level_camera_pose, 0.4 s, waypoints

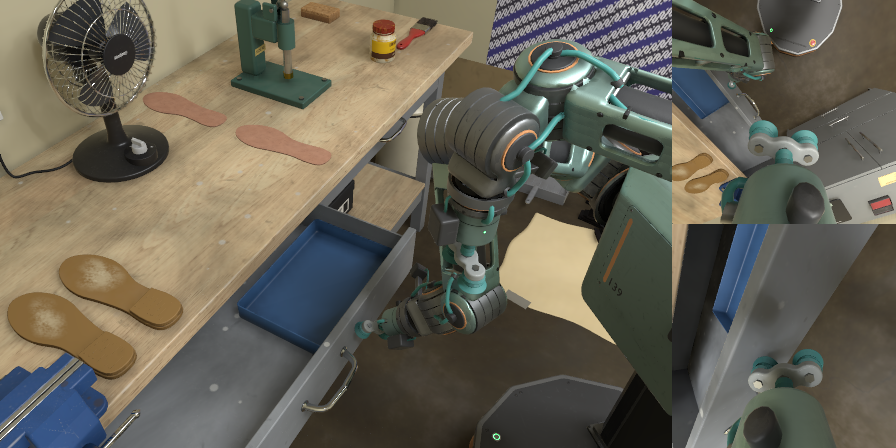R 64 895 691, -59 73 34, 81 50 31, 40. L 151 513 486, 0 100 0, 25 0 -97, 40. Camera 1599, 0 67 74, 100 0 0
R516724423441573534581550531040 L538628371500600500525500403040

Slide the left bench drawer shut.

R494723436427554542568562539040 L538628372
